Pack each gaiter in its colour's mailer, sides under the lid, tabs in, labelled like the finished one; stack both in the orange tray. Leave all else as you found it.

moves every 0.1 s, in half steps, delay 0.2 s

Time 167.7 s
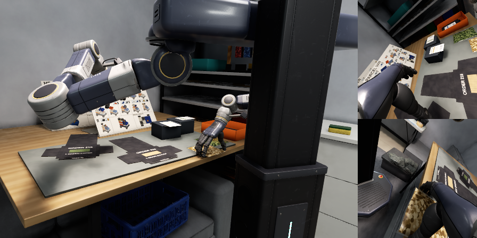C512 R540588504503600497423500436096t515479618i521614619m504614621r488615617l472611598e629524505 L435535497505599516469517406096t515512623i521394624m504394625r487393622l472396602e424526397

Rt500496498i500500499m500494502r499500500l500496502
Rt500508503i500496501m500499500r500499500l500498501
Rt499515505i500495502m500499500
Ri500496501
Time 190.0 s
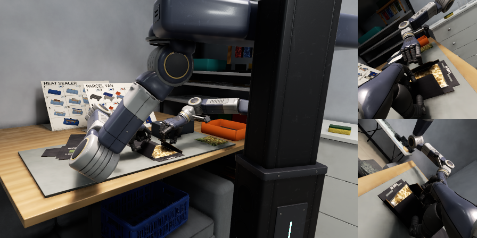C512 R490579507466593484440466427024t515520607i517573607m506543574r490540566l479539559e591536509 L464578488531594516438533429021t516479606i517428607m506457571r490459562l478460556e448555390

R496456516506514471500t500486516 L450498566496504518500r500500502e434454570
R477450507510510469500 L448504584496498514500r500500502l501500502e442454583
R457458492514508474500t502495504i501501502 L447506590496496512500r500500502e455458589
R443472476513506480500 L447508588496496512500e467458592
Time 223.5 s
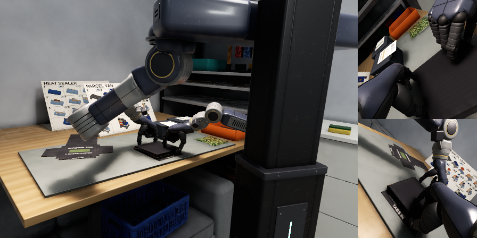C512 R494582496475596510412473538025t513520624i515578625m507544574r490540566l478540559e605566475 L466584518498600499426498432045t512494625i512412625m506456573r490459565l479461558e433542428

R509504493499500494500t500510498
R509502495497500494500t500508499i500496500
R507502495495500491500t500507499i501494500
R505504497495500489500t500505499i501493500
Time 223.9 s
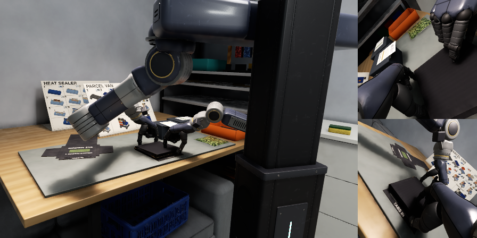C512 R496582494477597510411475539025t514523624i514582625m507544574r490540566l478540559e605566475 L467584518499600499426498433045t512495625i514412626m506456573r490459565l479461558e433542428

R504504499497500490500t500504499i501492500
R502504500t499502499
R497504504499500496500t499501499 Ll500500501
R493504507497500495500t499500499i501495499
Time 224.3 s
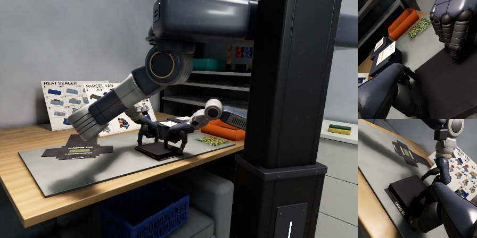C512 R497581494483598508410481539026t515521624i515581626m507544574r490540566l478540559e603565478 L467584518499600499426498433046t513495625i514412626m506456573r490459565l479461558e433542428

R490502511t499500500
R490502511t499500500i501501500
R490502511500500498500t498501500i500504501
R492502511500500498500t497502500i500506501
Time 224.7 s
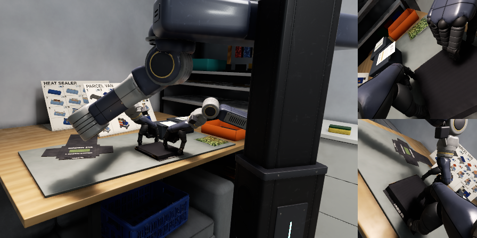C512 R495582495485599506410484540030t516514624i516574625m507544574r490540566l478540559e600563482 L467584518499600499426498433046t513495625i514412626m506456573r490459565l478461559e433542428

R495502507i499505500
Rt496507500
hold
Rt495510499i500501500
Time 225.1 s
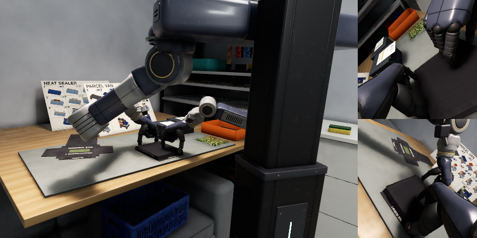C512 R493581496486599506409485540040t517507624i515581626m507544574r490540566l478540559e598562484 L467584518499600499426498433047t513495625i514411626m506456573r490459565l478461559e433542428

Rt495511499
Rt494511499
Rt494512499
R506502499
R511502495t495513499
R513504492503498505500
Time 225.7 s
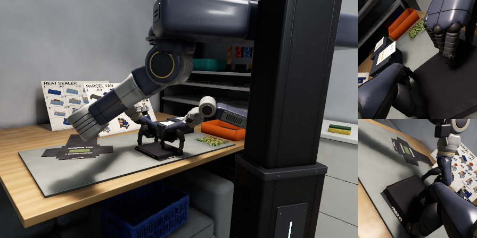C512 R494582496486599506409485540038t515509624i515582625m507544574r490540566l478540559e599562483 L467584518499600499426498433047t513496625i514411625m506456573r490459565l478461559e433542428

R514506490505498509500
R511506491505500511500t498507500
R506506497505500511500t499504500
R500504502t500502500
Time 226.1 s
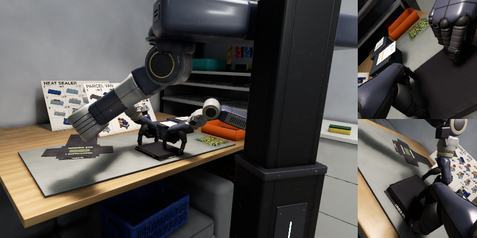C512 R496582494482598508410480539030t512517624i515582625m507544574r490540566l478540559e603565477 L467584518499600499426498433047t514496625i514411625m506456573r490459565l478461559e433542428

R495504505500500498500t501499501i500502500
R491504509499500494500t501498501
R488504511497500494500t501497501i500503500
R488506511t501498500
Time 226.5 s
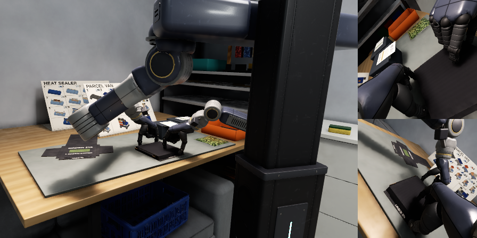C512 R495582495482598508410480539036t513513625i515584625m507544574r490540566l478540559e602565478 L467584518499600499426498433047t514496625i514411625m506456573r490459565l478461559e433542428

R490506511498500498500t501499500i500503500
R491506509498500498500t500501500i500502500
R493506509500500498500
Rt498506500
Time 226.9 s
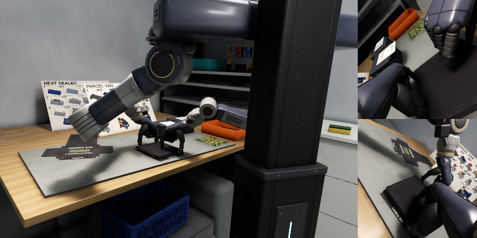C512 R493582496486599506410484540047t516503624i515586625m507544574r490540566l478540559e598562483 L467584518499600499426498433047t514496625i514411625m506456573r490459565l478461559e433542428

Rt497509500
R500506502t497511500
Rt496512500
Rt496513500
Rt498510501i500495500
Rt499511501i501492500m500500498r500500498l501500498
R501502504507498511500m500500497r500500497
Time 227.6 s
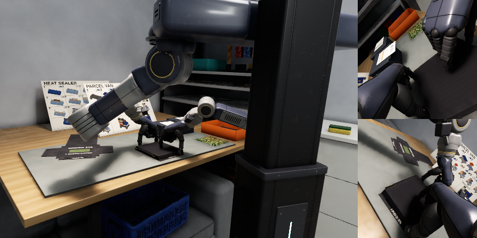C512 R492582497486599506409485540048t516502624i515587625m507544574r490540566l478540559e597562484 L467584518499600499426498433047t514496625i514411625m506456573r490459565l478461559e433542428

R504498503509498521500m500500497l501500497
R504496503511500526500t497507500i499506500m500500502r500500502l500500502
R504496503513500526500t497508500i499507500r500500502l500500502e532522446
R504498503513500524500t496510501
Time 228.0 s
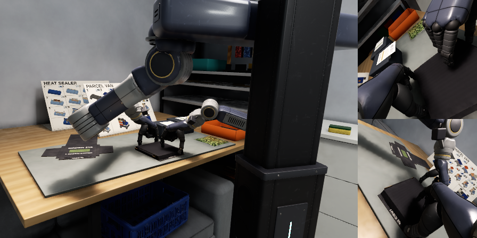C512 R493581497475596510412473539047t518500624i516581625m507544572r490540564l479540557e602565477 L467584518499600499426498433047t513496625i514411625m506456573r490459565l478461559e433542428

R501500504508500515500t496511501r500500501l500500501
Rt496513501
Rt495515501
R502502498500500500500t495517500 L502502500500500500500
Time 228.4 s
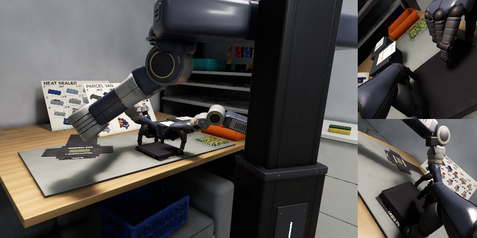C512 R493579497466593514415463537051t518499624i515586625m507544574r490540566l479539559e606568469 L467584518498600499426498433047t513496625i513411625m506456573r490459565l478461559e433542428

Rt494518500
Rt495516499 L503502496
Rt496514499
R500500502t497514500
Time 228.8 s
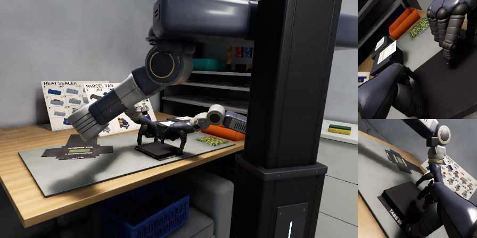C512 R493580497467593514415464538044t514506624i515586625m507544574r490540566l479539560e606568469 L466584519498600499427498432047t513496625i513411625m506456573r490459565l478461559e433542428

Rt498513500
R499500504503500505500 L509502493
R497500508508500513500 L512504489498506498500
R495498509510498516500 L514504488
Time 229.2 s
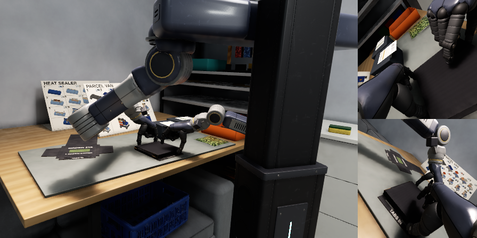C512 R493580497466593514415463538043t514507624i515586625m507544574r490540566l479539560e606568469 L466584518498600499427498432047t513496624i513411625m506456573r490459565l478461559e433542428

R497498510507498511500
hold
Rt496518499 L513504492
Rt496520499
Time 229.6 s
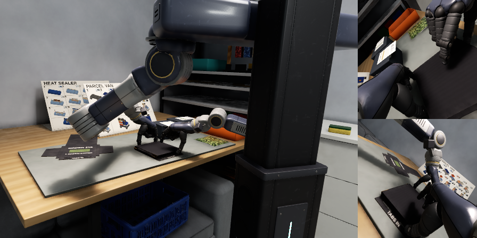C512 R492579497460590517417456536048t517502624i515586625m507544574r490540566l479539560e608569465 L466584518499600499426499433047t512496624i512411625m506456573r490459565l478461559e433542428

hold
Rt495521499
Rt496522499
Rt496522499
